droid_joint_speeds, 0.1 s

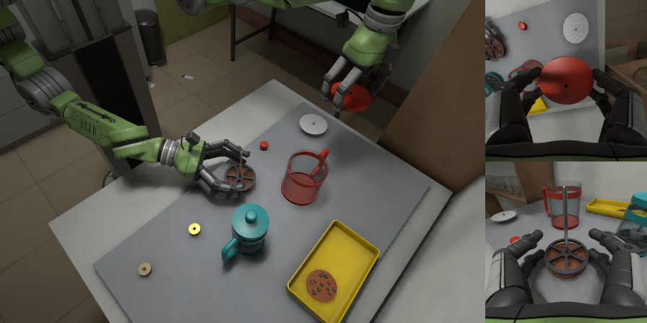R joints -10 -39 66 73 59 -41 51, 581 2 56, 78 58 -24, 59 -80 0, 70, tips 18 -43 147, 18 43 147, -18 45 147, -18 -45 147. L joints 3 61 42 14 70 -159 -39, 673 233 214, 0 0 -100, 26 97 0, 74, tips 18 46 147, 18 -44 147, -18 -45 147, -18 45 147. Torso joints 683. Base. Camera 825 -265 600, -39 44 -81, 71 70 4

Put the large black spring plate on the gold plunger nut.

[-0.01, -0.15, 0.27, 0.10, -0.18, -0.17, 0.32, 0.44, 0.000, 0.000, 0.000, 0.000, 0.000, 0.000, 0.000, 0.000, 0.000, 0.000, 0.013, -0.001, 0.00, 0.00, 0.00, 0.00, 0.00, 0.00, 0.00, 0.53, 0.000, 0.000, 0.000, 0.000, 0.000, 0.000, 0.000, 0.000, 0.000, 0.000, 0.000, 0.000, 0.000, 0.000, 0.000, 0.00]
